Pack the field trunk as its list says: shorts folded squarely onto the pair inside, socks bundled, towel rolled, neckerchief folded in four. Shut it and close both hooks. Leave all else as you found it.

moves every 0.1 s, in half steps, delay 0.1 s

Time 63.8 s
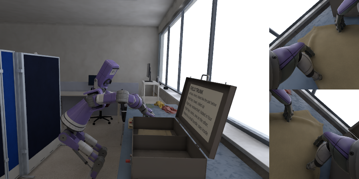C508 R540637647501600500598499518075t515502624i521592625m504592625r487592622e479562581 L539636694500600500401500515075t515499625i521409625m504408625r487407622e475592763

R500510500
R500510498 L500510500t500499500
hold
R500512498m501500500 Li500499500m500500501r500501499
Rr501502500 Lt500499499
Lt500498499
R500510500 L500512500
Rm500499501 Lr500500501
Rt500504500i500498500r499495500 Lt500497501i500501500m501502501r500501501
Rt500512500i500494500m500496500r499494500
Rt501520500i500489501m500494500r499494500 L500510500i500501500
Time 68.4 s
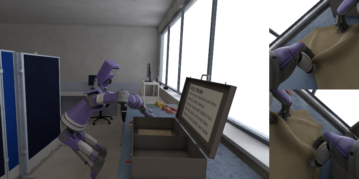C508 R539637647501600500598499519057t515511624i521582625m504583625r488580622e479562581 L539637694501600500401501516018t516466622i520435624m504430624r488431622e475593763

Ri499482497m500490499r500496500 L500512502500500502500t499519501i501486501m500491501r500489500
Rt501512497i499489498m500493500r500493500 Lt499515501i500488501m500494501r499493500
Rt499496503i500495500m500496501r500491500 Lt500512501i500490501m500495501r500498500
R498510498t499492504i500498500r500492500 L500510502t500510501
Rt499492504i500499501m500498501r500494500 Lt500507500r500501500
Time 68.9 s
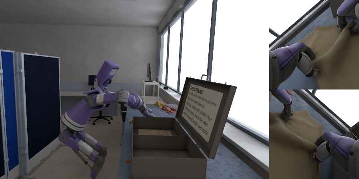C508 R540637647501600500598499519010t517543619i520566624m504570623r488572622e479563581 L539637694501600499401501516053t515487624i521419625m504419625r488418622e475593763

R498512498t499493503r500495499 Lt500501500i500498500r500502500
Rt499494502i500500501m500500501 Lt501486499i500506500m500503500r500505500
Rt499495502r500497500 Lt502471496i500514498m500507499
Rt499495502r500498500 Lt503460490i499521496m500511498
Ri500501501 Lt502470491i499518496m500510498r500506500
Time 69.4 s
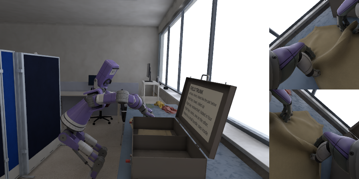C508 R540637647501600500598499519017t516535622i521566625m504569624r488565622e479562581 L539637694501600499401501516045t516481624i521422625m504421625r488421622e475593763

Rt499494501i500502501r500501500 Lt501487495i500510498m500506499r500504500
Rt499489502i500506501m500504501r500506500 Lt499508503i500497501m500500501r500501500
R498512498t499484501i500510500m500507501r500511500 Lt498523507i500490503m500495502r500497500
Rt500484501i500511500m500508501r500511500 Lt498526506i500487502m500494502r499496500
Rt500485500i500510500m500507500r500508500 Lt499524504i501487502m500494502r499496500
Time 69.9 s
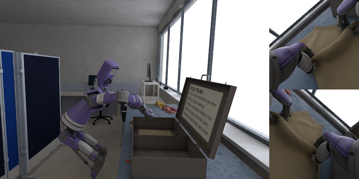C508 R540637647501600500598499519026t515529624i521569625m504571625r487570622e479562581 L539637694501600500401501516019t516464621i520433624m504428624r488425622e475593763

Rt500487500i501508500m500506500 L500510500t499518501i501489501m500495501
Rt500489501 Lt500514501i501491501
Ri501505501 Lm499497501
Rt500503501i500500501m500501501r500496500 Lt500495500i500501500m499500500r500505500
R500512498t501517498i499492499m500496500 Lt501480498i500508499m500504499r500506500
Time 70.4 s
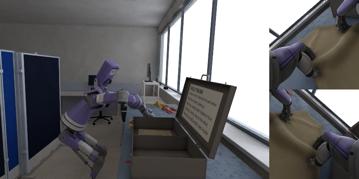C508 R540637647501600500598499518049t515514624i521579625m504578625r487578622e479562581 L539636694501600500401501516054t515490625i521421625m504421625r487421622e475593763

Rt502530493i499484497m500492499 Lt502467493i499516497m500508498
R500512498t503537489i499479496m500490498 Lt504459487i499522495m501511497
Rt503528490i500483496m500490498r500496500 Lt503470489i499518496m500510498r500504500
Rt501510498i500491499m500494500r500493500 Lt501490498i500509499m500507500r500506500
Rt500498502i500495500r500492500 L498508502t500503503i500504500m500503501r500506500
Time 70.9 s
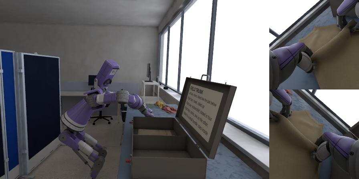C508 R540637647501600500598499519007t517545618i520565623m504569623r487573622e479562581 L539637694501600500401501516006t517455617i520436623m504431622r487428621e475593763

R498510498t499495503i500497500m500498501r500494500 Lt499506503i500503500r500507500
Rt499494503i500498500m500498501r500495500 L500512502t499507503i500502500m500502501r500507500
R498512498t499494503i500499501r500496500 Lt499507503i500501501m500501501
Rt499495502i500500501m500500501r500498500 Lt499506503i500500501r500503500
Rt499491502i500503501m500502501r500503500 Lt499509502i500496501m500497501r500498500
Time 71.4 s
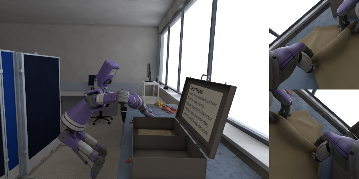C508 R540637647501600500598499519012t516538622i521563624m504566624r487564622e479562581 L539637694501600499401501516011t516462622i520437624m504435624r487436622e475593763

Rt499487502i500506501m500504501r500507499 Lt499513502i501493501m500494501r500493500
Rt499486502i500507501m500505501r500508499 L498512502t499514502i501492501r500492500
Rt499487502i500508501m500505501 Lt500513502i501491501m500494501r500493500
R500512498t499488502i501507501m500504501r500502500 L500512502t500511501i500492501m500495501r500495500
Rt500489501i501507501m500503501 Lt500509501i500493501m500496501r500496500
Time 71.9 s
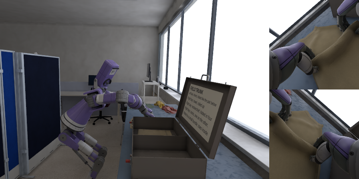C508 R540637647501600500598499519027t515527624i521569625m504570625r487572621e479562581 L539637694501600499401501516029t515475624i521431625m504429625r487429622e475593763

Rt500490501m500503501 L500512502t500508501i500494501
Rt500494501i500502501m500500501r500498500 Lt500500501i500498501r500504500
R498512500t500505500i500498500m500499500r500495500 L500512502t501488498i500505499m500502500r500506500
Rt501516497i500492498m500496499r500495500 L500510502t502475493i500512497m500506498
R500512500t502524494i499487497m500494498r500496500 Lt503466488i500518495m500509497
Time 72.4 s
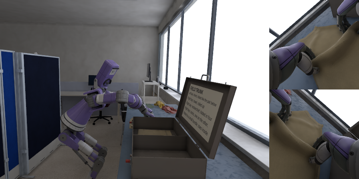C508 R539637647501600500598499518033t515523624i521571626m504571625r487568621e479562581 L539637694501600500401501516030t515474624i521431625m504428625r487430622e475593763

Rt503531489i499483495m500491497 Lt503471488i500517495m500509498r500503500
Rt502521492m500493498r500497500 L500508500t502484493m500507499r500503500
R498508498t501509497i500492498m500496500r500496500 L500510500t501491497i499510497m500504500r500504500
R498510498t500503499i500495499m500498500 Lt500496499i499508498m500502500r500505500
Rt500499501i500497500m500499501r500497500 Lt500500501i499505500m500501501
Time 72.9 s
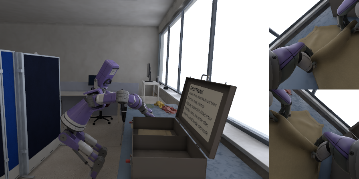C508 R540637647501600500598499519006t516542620i521562624m504564624r487564622e479562581 L539637694501600500401501516004t516456619i521438623m504436623r488435622e475593763

R498512498t499497501i500498500r500497500 L498512502t500503502i500503500m500500501r500504500
Rt499496502i500499501m500500501 L498512502t500505502i500502500
Rt499495502 Lt499505502i500501500m500499501r500504499
Ri500500501 Lt499505502r500503499
Rt499495502i500502501r500501500 Lt499506502i500499501r500500499
Ri500501501m500501501r500500499 L498512502t499506502i500497501m500498501
